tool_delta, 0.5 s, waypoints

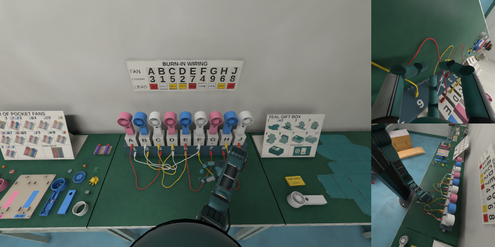R 91 738 344, -71 70 10, -68 -72 16, 29, tips 0 -23 152, 20 12 152, -19 11 152. Base. Head 0 46. Camera 817, 0 72 70, 100 0 0

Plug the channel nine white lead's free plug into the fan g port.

R530454473535554473500t500500500i500500500m500500499
